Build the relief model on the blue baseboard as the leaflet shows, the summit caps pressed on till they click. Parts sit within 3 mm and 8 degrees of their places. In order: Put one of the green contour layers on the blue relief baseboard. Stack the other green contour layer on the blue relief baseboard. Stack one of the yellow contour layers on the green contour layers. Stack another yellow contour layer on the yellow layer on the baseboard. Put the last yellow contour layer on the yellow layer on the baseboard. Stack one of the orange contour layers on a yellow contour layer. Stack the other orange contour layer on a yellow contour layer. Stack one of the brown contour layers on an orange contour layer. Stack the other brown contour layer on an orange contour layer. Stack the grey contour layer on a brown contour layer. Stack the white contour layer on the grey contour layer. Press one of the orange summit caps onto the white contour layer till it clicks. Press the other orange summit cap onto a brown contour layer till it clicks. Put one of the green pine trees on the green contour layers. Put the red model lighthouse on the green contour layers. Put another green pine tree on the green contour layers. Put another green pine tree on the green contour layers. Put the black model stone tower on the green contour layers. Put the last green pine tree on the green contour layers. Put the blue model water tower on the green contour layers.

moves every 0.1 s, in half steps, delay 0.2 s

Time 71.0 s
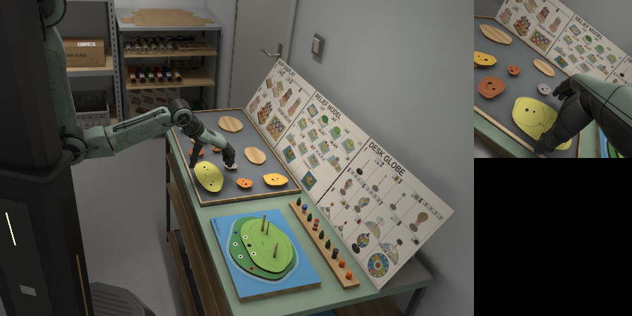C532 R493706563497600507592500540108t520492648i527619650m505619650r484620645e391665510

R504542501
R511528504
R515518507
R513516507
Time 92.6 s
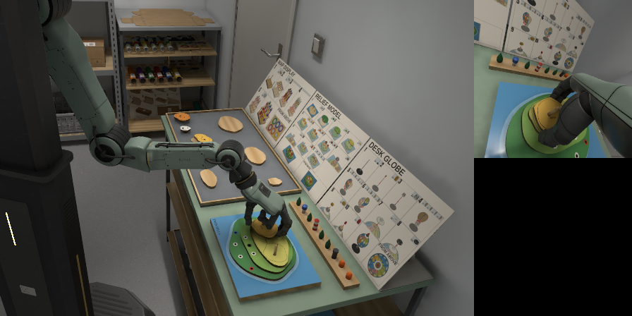C532 R540709488499600501596501471079t519507649i531605650m508606650r487552568e425658504

Rt500497500m500503500
Ri500502500m500501500r500498504
Rt500499500m500499500r500497507
Rr500497508
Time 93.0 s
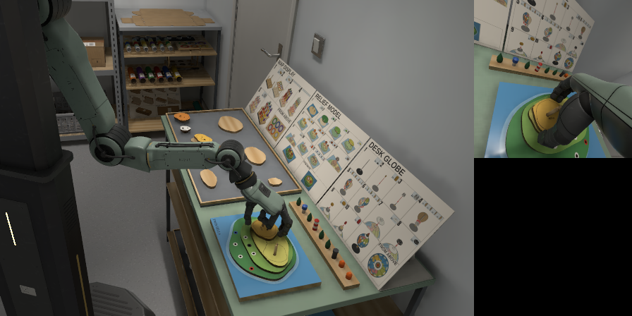C532 R540709488499600501596501471085t520505649i531608650m508609650r487552568e425658504

Rr500499507
Rr500500505
hold
R497490506
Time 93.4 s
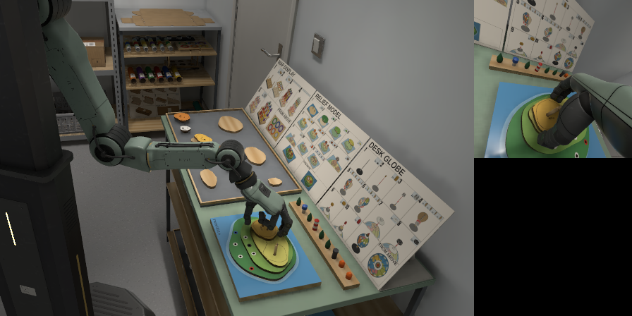C532 R540709488499600501596501471085t520504649i531608650m508609650r487548577e425658504

R495472513500498500500
R488468530500492502500
R480480553502482502500
R474492572502474502500
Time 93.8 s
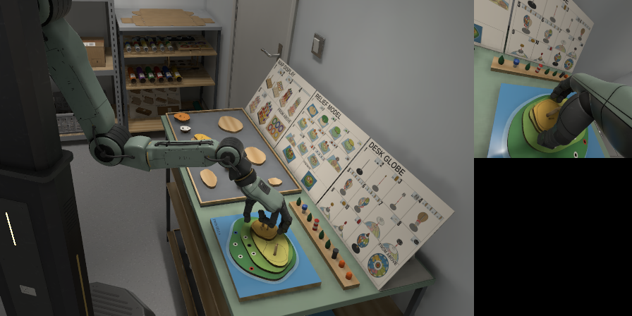C532 R539705491499600501596501472085t520504649i531608650m508608650r487548579e424658505

R468498586503470505500
R464502593505468505500
R464502595503468505500
R464502597503468505500
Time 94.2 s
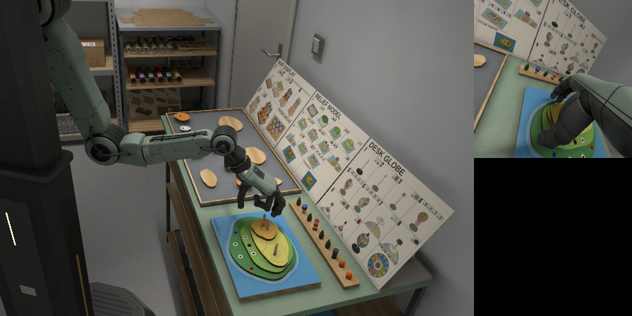C532 R532704508497600502600503492085t520504649i531608650m508608650r487548579e418660508

R465500597505466505500
R464500597505466505500
R465500597505466505500
R465500597505466505500
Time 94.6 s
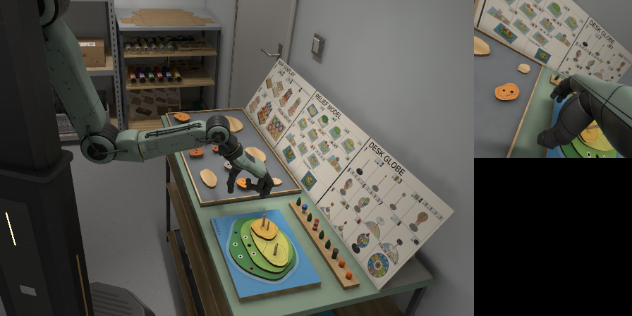C532 R524704529493600502598506517085t520504649i531608650m508608650r487548579e414661511

R465500597505468505500
R464502597506468503500
R464502597506466503500
R464500597505466505500
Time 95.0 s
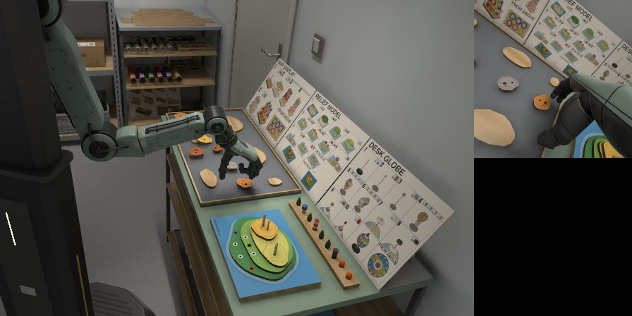C532 R516704551489599503590509542085t520504649i531608650m508608650r487548579e414661515

R465498597505468505500
R465500597505468505500
R465502597505466505500
R465500597505466505500
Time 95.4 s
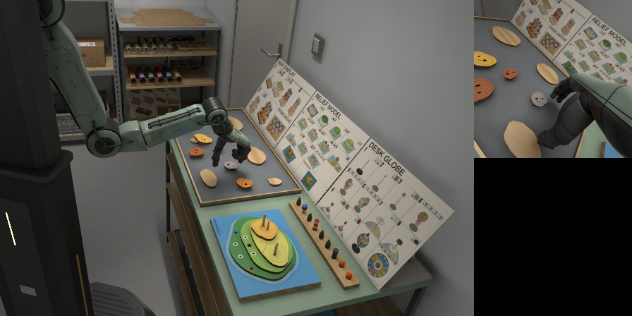C532 R507704573486599502576510564085t520504649i531608650m508608650r487548579e416660520

R465500599505468505500
R465500599506468503500
R465500597506466503500
R465500597505468505500
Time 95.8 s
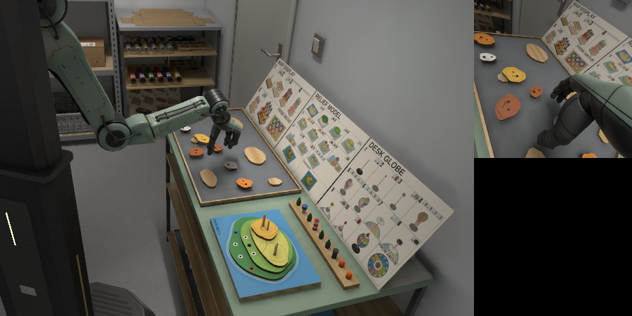C532 R499704594482598500557510581085t520504649i531608650m508608650r487548579e421657527

R465498597505468505500
R467498589506470503500
R473500578504474503500
R478500565504480503500
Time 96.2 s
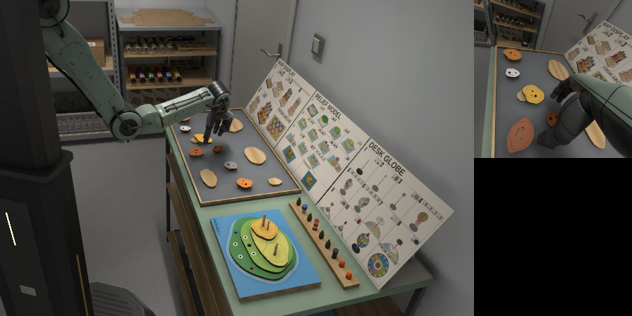C532 R491704616479598498534509594085t520504649i531608650m508608650r487548579e428652538

R482498554504486503500
R487498536502492500500
R495500515
R500500502502500500500
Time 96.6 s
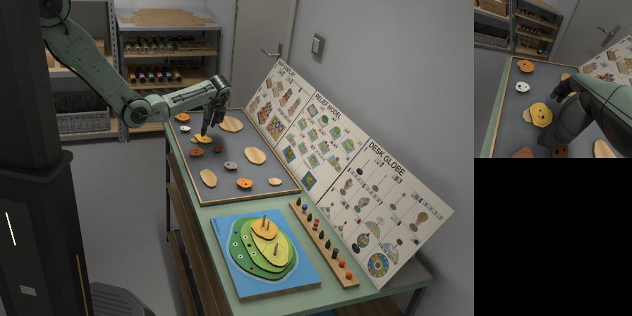C532 R485704629478597496520509598085t520504649i531608650m508608650r487548579e431647546

hold
hold
hold
hold
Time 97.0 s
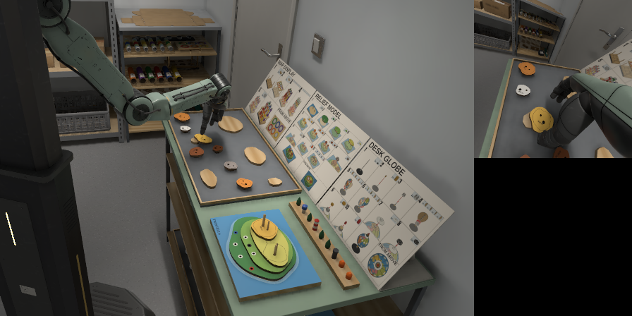C532 R485704630478597496520508598085t520504649i531608650m508608650r487548579e431647546

hold
R496514499t500504500i500496500m500496500
R492528499500498502500t500505500i500497500m500498500
R490536500t500515500i500493500m500493499r500500498
R494534501502498502500t500501500i500499500m500499500r500500501
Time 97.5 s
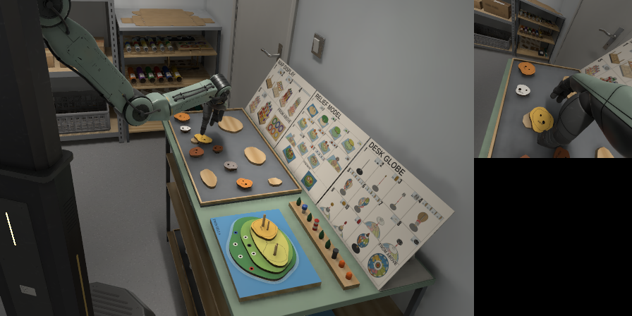C532 R485707630478597496519508598081t520506649i531606650m508606650r487548579e431647546

R492534499r500500501
R492530499
R492526499t500497500
R494520499
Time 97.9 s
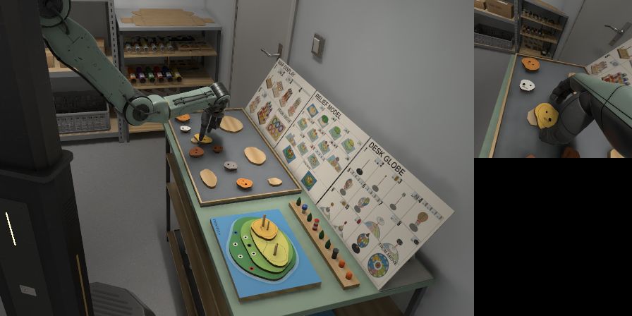C532 R483714630476597496518508598076t520510649i531604650m508605650r487548580e431648546

R496512499
hold
R500502500
hold
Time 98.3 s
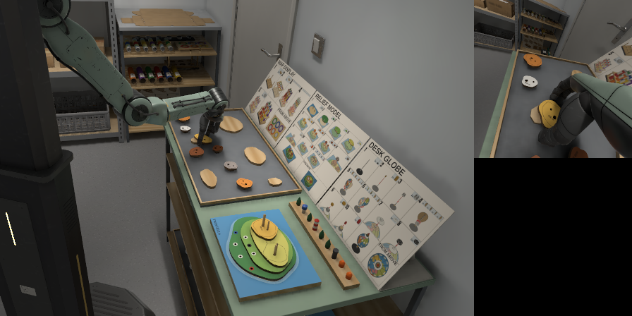C532 R482718630476597497518508598077t519508649i531604650m508604649r487548580e430648545

Rt500501500i500498500m500498501
Rt500505500i500495500m500495500
Ri500495500
Rt500504500i500495500m500495500
Rt500504500i500495500m500495500
Rt500504500i500495500
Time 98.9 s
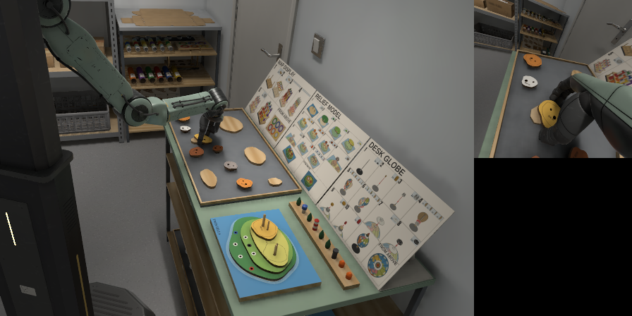C532 R482718630476597497518508598069t520512649i531599650m508600649r487548580e430648545

Rt500504500i500495500m500495500
Rt500499500i500501500m500495500
Ri500499500m500500501
Rt500508500i500497500m500499500r500500499
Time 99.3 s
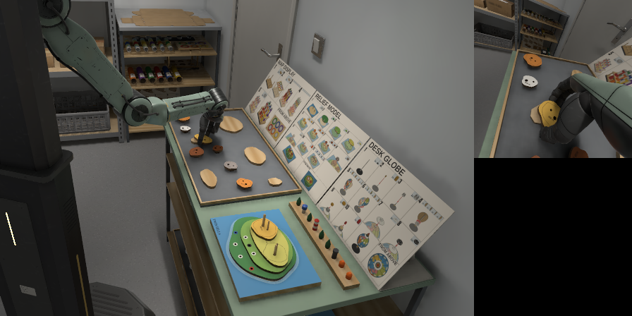C532 R482718630476597497518508598064t520513649i531596650m509595650r487548580e431648545

Rt501516498i499493499m499496499r500500496
Rt501520498i499491499m499493498
R500498500r500500496
R500482500t501518498i499489499m500490498r500500497
R500464498r500500497
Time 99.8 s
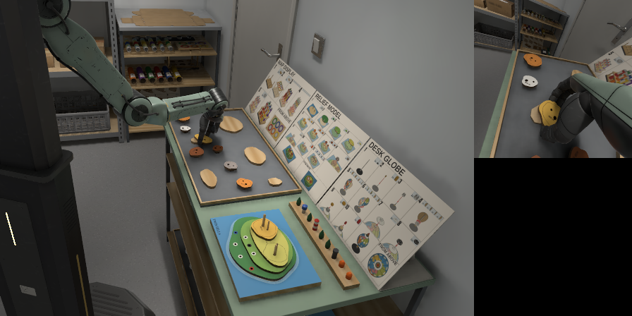C532 R482718629476597497518508598060t520516649i531595650m507595649r487549575e430648545

R505452483500504498500r500501497
R513450464498508498500
R524464439498510498500r500501497
R534480417498514498500
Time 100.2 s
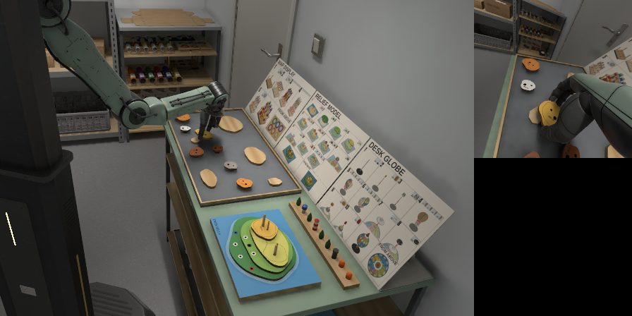C532 R483708626478597497521508597060t520516649i531595650m508595649r487549572e428650542

R536488405498516498500t500519498r500501497
R537488401496516497500
R537488399496516497500
R537488401496516497500r500501499
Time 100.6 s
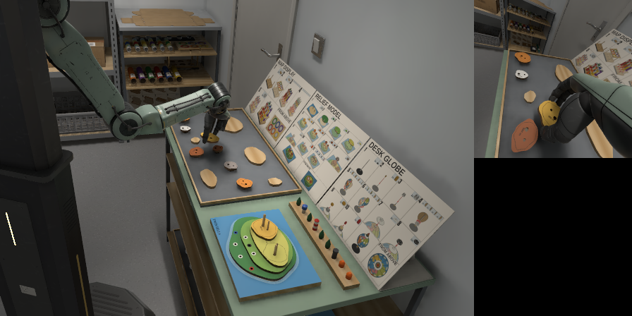C532 R491704606480598499533507594060t519516649i531595650m508595649r487551568e425655531

R539488401496516497500
R539488400496518497500
R539488400497518495500
R537488401497516495500
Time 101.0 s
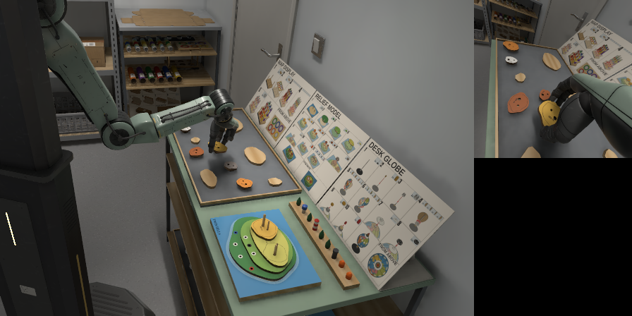C532 R500701584483598501545507589060t519516649i531595650m508595649r487551567e422658523

R537488401496516497500
R537488401496518497500
R537488401496518497500
R537488401497516495500
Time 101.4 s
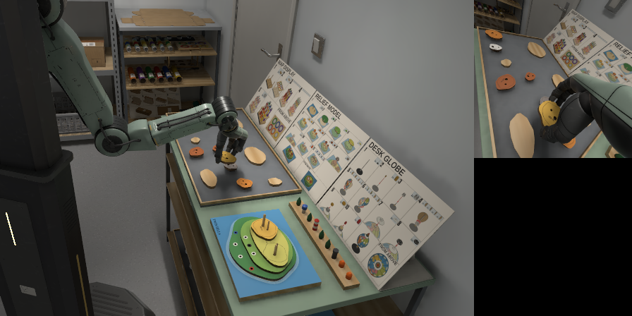C532 R508698562486599502557507582060t519516649i531595650m508595649r487551567e422659516

R539486401497516495500
R539486401497516495500
R539488401497516495500
R537488401496518497500
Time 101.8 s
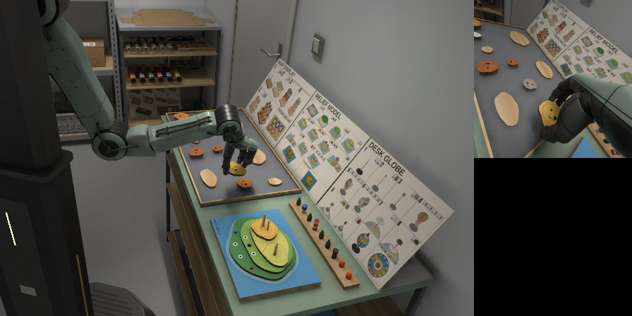C532 R517695540489599502567506574060t519516649i531595650m508595649r487551567e424658510

R537486401496518497500
R536486403497516495500
R536486403497516495500
R536486403497518495500
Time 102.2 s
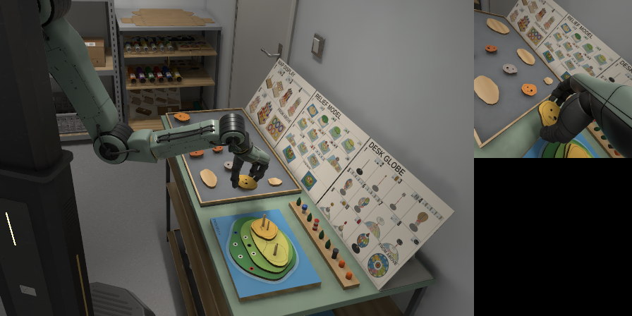C532 R526693518492600502576505564060t519516649i531595650m508595649r487551567e428656504

R538490403497518495500
R538492403497516495500
R536496403497516495500
R536502403497518495500
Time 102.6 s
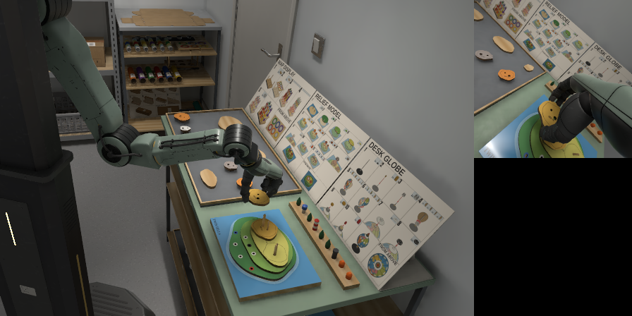C532 R535690496495600502584503554060t519516649i531595650m508595649r487551567e434653496

R536508407497516495500
R533512411497516495500
R529518424497514495500
R523524441498508498500
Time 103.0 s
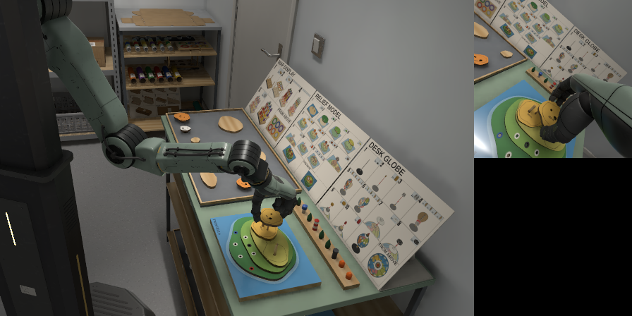C532 R543692475498600501591501542060t519516649i531594650m508595649r487551567e440648488

R514530466498504498500
R507532485
R501522496
hold
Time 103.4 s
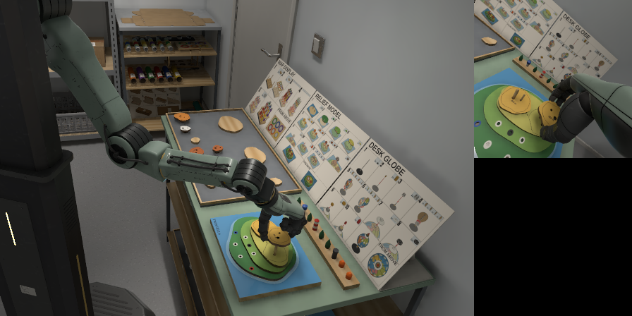C532 R547698466499600501592500539060t519516649i531594650m508595649r487551567e442645484

hold
R500500502
hold
hold
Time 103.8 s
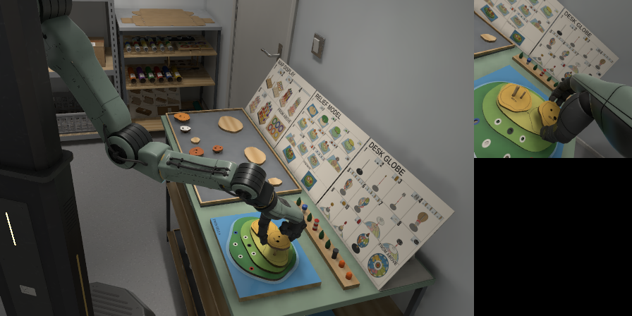C532 R546699466500600500592500539060t519516649i531594650m508595649r487551567e442646484

hold
R497500504
R497504506
R497508504
R500510502
R500512500
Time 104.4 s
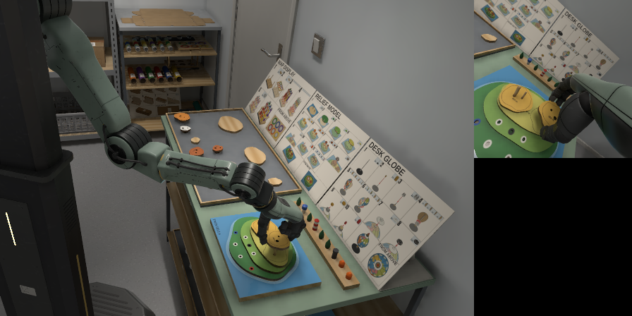C532 R546700467500600500592500539060t519516649i531594650m508595649r487551567e442646485

R500512500i498490499m501491499
R500514500
R500518500
R500518500
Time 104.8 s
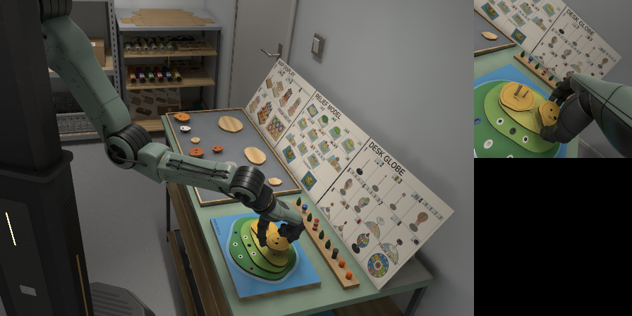C532 R546703467500600500592500539060t519516649i531595650m508595650r487551567e442646485

R498516500
R498514500
R500512500
R500510500
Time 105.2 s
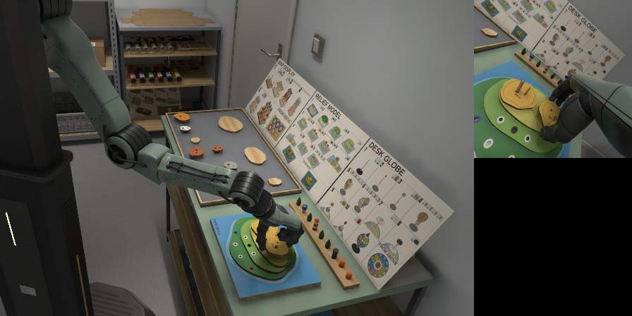C532 R546707467500600500592500539060t519516649i531595650m508595650r487551567e442646485

R500510500
hold
hold
hold
